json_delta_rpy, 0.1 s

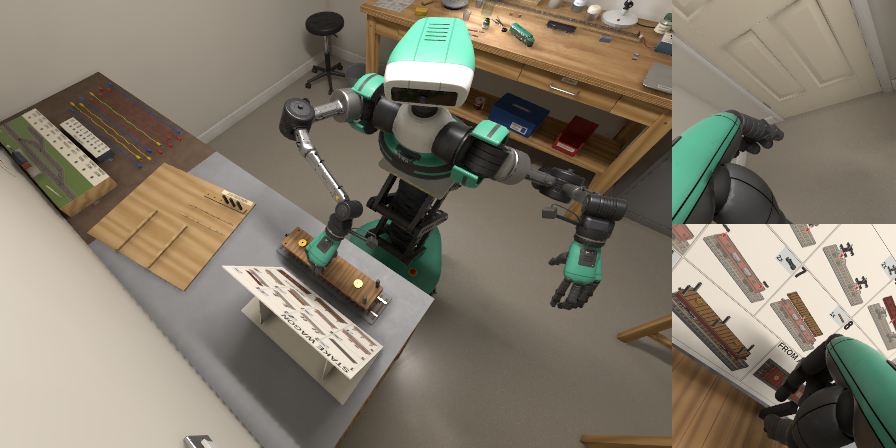R 566 12 954, 5 -14 -99, 100 -3 5, 5, tips 15 32 125, 15 62 126, 7 43 72, -10 40 63, -21 39 58. L 240 539 1029, 0 0 -100, -90 -43 1, 96, tips 15 12 123, 21 -106 124, 4 -106 125, -13 -107 122, -28 -104 102. Base. Camera 824 348 1826, -39 -39 -84, -65 76 -5

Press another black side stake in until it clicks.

{"right": {"position": {"x": 0.3, "y": -0.8, "z": 6.5}, "rotation": {"roll": 0.9, "pitch": 0.3, "yaw": 0.3}, "grip": 0.05, "middle": {"middle_x": -0.5, "middle_y": 0.6, "middle_z": 1.4}}}
